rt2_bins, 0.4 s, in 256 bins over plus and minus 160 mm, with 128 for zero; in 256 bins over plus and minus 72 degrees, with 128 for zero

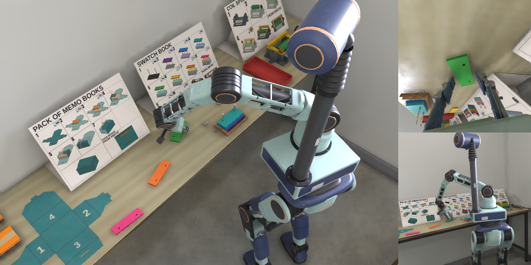R 457 350 28, 42 -37 -83, 66 75 0, 59. Base. Camera -588 758 1292, 59 -29 -76, -45 -89 -1

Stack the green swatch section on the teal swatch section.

0 129 127 127 128 128 128 146 128 128 128
